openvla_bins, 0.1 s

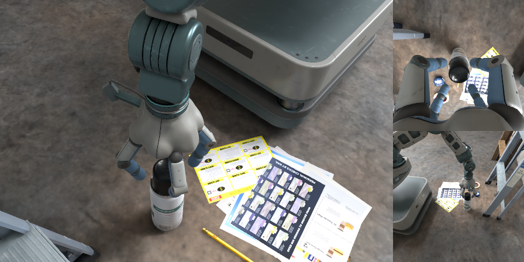R -51 60 620, -6 61 79, 95 -21 24, 75, tips 0 -47 158, 47 0 157, 0 47 157, -47 0 157. Camera 741, 7 -62 -79

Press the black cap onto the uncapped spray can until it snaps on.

129 120 120 118 123 131 120 128 128 128 128 128 128 128 128 128 128 128 128
